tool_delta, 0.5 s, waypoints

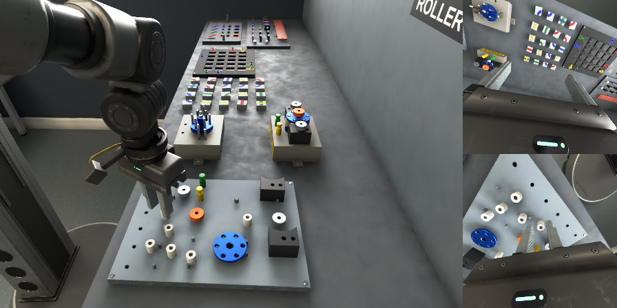R -138 406 369, 0 100 0, -84 0 55, 26. L -13 117 875, 0 100 0, -3 0 100, 110. Base. Camera 449, -1 62 79, 100 2 0

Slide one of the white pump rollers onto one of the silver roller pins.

R500500518 L500500500 B500500500
